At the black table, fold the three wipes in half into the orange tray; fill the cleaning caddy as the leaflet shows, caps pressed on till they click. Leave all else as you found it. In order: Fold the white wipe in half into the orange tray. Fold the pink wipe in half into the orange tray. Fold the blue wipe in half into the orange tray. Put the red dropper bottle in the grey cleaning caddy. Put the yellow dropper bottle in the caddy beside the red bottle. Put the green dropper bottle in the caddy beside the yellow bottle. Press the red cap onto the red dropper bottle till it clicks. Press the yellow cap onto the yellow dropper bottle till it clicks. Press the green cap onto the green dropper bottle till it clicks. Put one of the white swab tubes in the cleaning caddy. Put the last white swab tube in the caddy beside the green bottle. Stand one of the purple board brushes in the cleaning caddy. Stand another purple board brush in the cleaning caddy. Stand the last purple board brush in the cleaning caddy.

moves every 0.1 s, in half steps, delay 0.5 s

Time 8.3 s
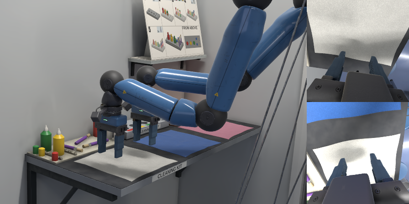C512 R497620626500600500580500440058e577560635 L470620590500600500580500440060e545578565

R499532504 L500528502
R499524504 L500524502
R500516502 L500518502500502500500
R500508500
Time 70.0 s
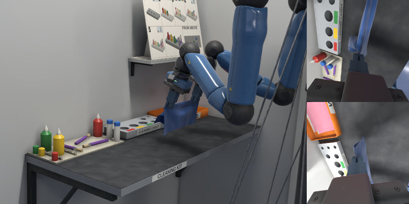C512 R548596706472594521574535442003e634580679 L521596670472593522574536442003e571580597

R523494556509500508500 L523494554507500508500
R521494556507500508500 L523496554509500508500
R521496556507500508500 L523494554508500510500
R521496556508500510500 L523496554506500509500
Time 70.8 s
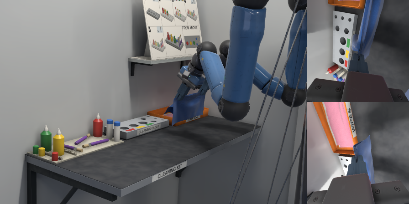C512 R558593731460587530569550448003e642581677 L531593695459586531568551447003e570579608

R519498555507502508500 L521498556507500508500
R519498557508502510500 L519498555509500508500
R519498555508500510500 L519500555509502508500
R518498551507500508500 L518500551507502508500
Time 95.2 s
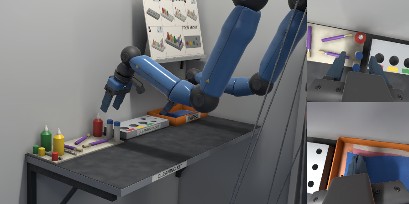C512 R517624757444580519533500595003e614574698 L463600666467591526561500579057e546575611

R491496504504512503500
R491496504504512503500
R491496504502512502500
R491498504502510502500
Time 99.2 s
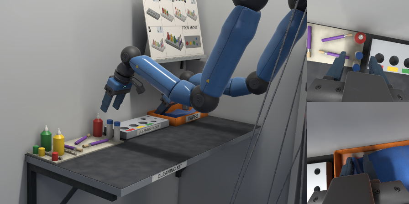C512 R513624759449578535557500582026e610573696 L463600666467591526561500579057e546575611

R549472482499504496500
R551478480497504495503
R551482480495502495500
R553484483495502495500
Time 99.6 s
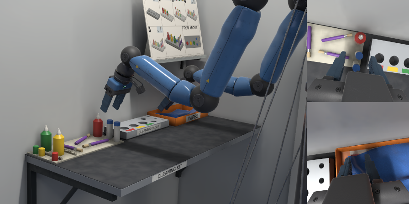C512 R518616758449579535557500582033e616575694 L463600666467591526561500579057e546575611

R557484483495502493500
R556486485496502491500
R558490486493502492500
R558490488493502492504
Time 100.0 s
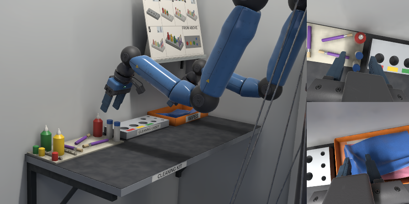C512 R530611753452581534559500581036e623578689 L463600666467591526561500579057e546575611

R553492489495500493500
R549496492495500493500
R540498494495502493500
R529500496
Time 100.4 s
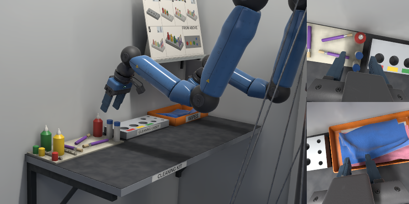C512 R542608750457585532560500580036e630580686 L463600666467591526561500579057e546575611

R515500497498500498500
hold
hold
R500500500
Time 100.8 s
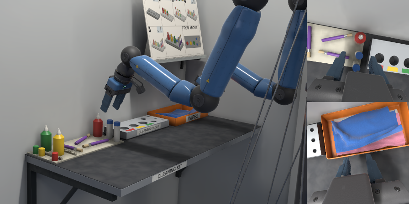C512 R553607748462588529561500579040e635580683 L463600666467591526561500579057e546575611

hold
hold
R503500507498506502500
R503500513495512503500
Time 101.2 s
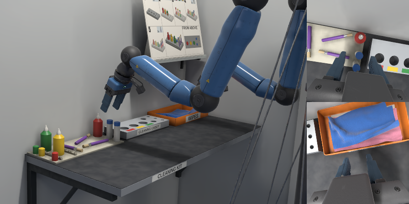C512 R555607747463588528561500579040e635580682 L463600666467591526561500579057e546575611

R506500520491518504500
R507502526489524506500
R506502530489528506500
R506504530489530506497
R506504530486532507500
R506504532486532507500
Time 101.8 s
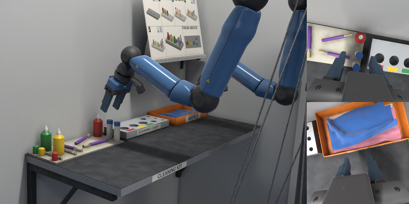C512 R556607749463589528566503575040e634580683 L463600666467591526561500579057e546575611

R506504532487530505500
R506506532487530505500
R504506531486530507500
R504506531488530508500
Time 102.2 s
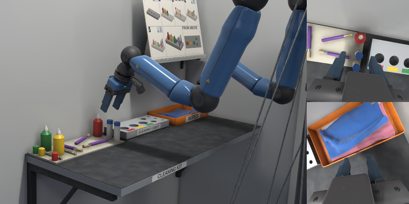C512 R557608756465590527580513558039e632580687 L463600666467591526561500579057e546575611

R506506532489532506500
R505506534487532503497
R505508534487530503500
R503508535487530503500
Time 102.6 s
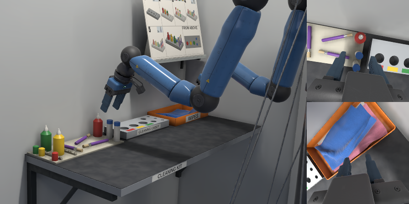C512 R558609763467591526591523536037e629579692 L463600666467591526561500579057e546575611

R502508537487532503500
R503510535487532503500
R502512531489530504500
R498514528489530502500
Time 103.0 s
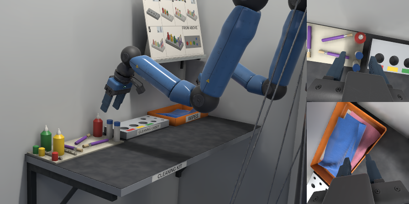C512 R559611771469592524595529510036e626577697 L463600666467591526561500579057e546575611

R493522523490524500500
R490528520490516498500
R491534514493508496500
R492536511496504497500
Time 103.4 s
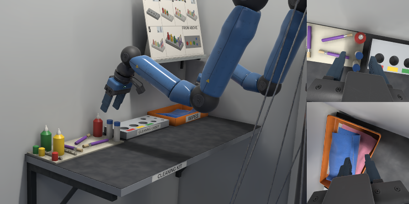C512 R560613779472594522594531484034e622575703 L463600666467591526561500579057e546575611

R494532507498500498500
R497522505
R498510502
R498502500500500500500
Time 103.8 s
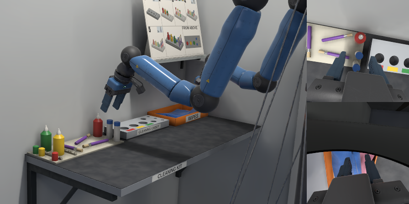C512 R558619784476595518590529467034e618572709 L463600666467591526561500579057e546575611

hold
hold
R502500500500500500486
hold
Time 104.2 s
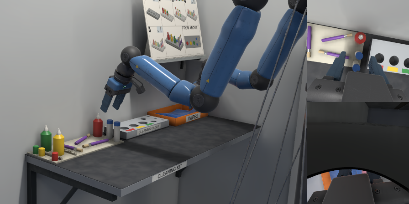C512 R557625785478596517590527466034e617571710 L463600666467591526561500579057e546575611

hold
hold
hold
hold
R500498500500500500489
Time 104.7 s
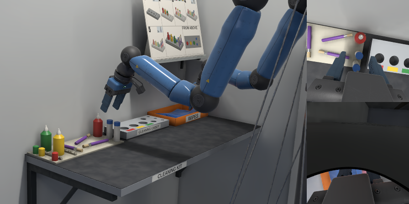C512 R557626785478596517590527466034e617571711 L463600666467591526561500579057e546575611

hold
hold
hold
R500500500500500500495
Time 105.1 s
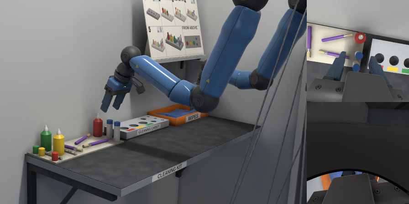C512 R557626785478596517590527466020e617571711 L463600666467591526561500579057e546575611

R500500500500500500495
hold
hold
hold
hold
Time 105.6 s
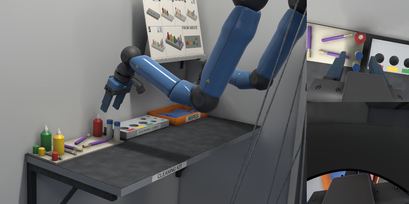C512 R557625785478596517590527466004e617571711 L463600666467591526561500579057e546575611

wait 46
R502498498500504500500
R505496497500506502500
R507494495499508504500
R509494494499512504500
R510496492499514506500
R512498492499516506500
R512500492499516506500
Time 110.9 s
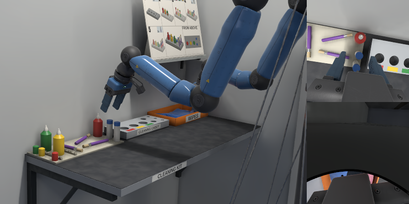C512 R557625785478596517589527464003e617571710 L463600666467591526561500579057e546575611

R512502492499514506500
R511502494499514506500
R511504494499514506500
R507504495499510504500
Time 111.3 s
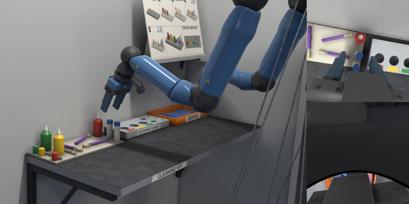C512 R559624784476595519584530456003e620573707 L463600666467591526561500579057e546575611

R505504497500506502500
hold
R502500498
hold
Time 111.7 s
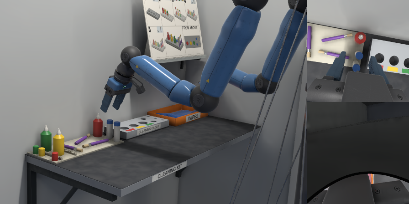C512 R562625782474594521577533446003e623575704 L463600666467591526561500579057e546575611

hold
R500498500500500500511
hold
hold
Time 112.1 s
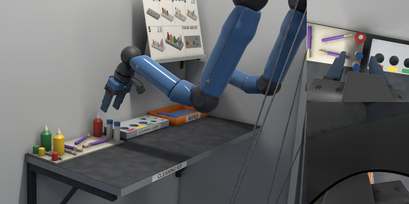C512 R563625782473594521575534443003e624575703 L463600666467591526561500579057e546575611

R500500500
hold
hold
hold
hold
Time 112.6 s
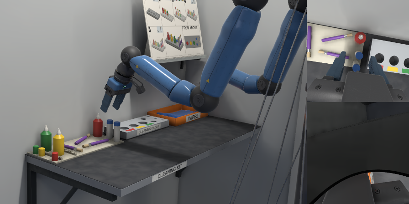C512 R563625782473594521575534443011e624575703 L463600666467591526561500579057e546575611

R500494498500500502500
R503488496501500504500
R505482497503500505500
R501480496505500505496
R490484500505500507500
R480490506505500507494
R475494513503500507500
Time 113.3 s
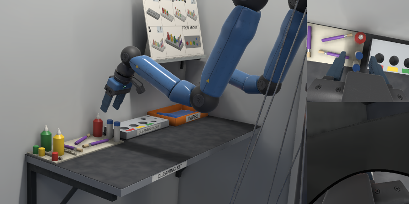C512 R563625781472594521574535443014e624576702 L463600666467591526561500579057e546575611

R473498513503500505500
R475502513
R477504513500500500495
R477508512
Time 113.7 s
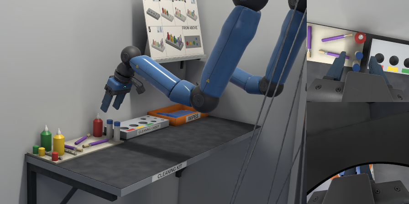C512 R562621781468592525573540444006e625576701 L463600666467591526561500579057e546575611

R479512510
R484516509
R489518506
R495516503500500500500
